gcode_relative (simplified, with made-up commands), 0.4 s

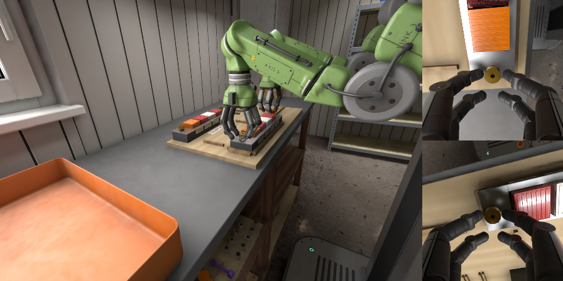R 402 -150 930, 0 0 -100, 21 98 0, 26, tips 18 -21 147, 18 21 147, -18 15 144, -18 -14 144. L 389 163 929, 0 -1 -100, -100 10 0, 27, tips 19 22 147, 18 -21 147, -18 -17 145, -18 17 145. Base. Camera 155 652 1152, 52 -75 -40, -83 -55 -6

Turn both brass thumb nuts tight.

T1 G91 G1 X0.4 Y4.8 Z-0.5 A0.4 B-0.1 C13.1 S26.7
T1 M100 (thumb) 0.0 -1.5 0.0
T1 M100 (middle) 0.0 2.0 1.1
T1 M100 (ring) 0.0 -2.0 0.3
T2 G91 G1 X-3.7 Y0.3 Z0.8 A0.0 B-0.1 C13.2 S27.7
T2 M100 (index) 0.0 -1.2 0.1
T2 M100 (middle) 0.0 -1.3 0.2
T2 M100 (ring) 0.0 1.6 1.2
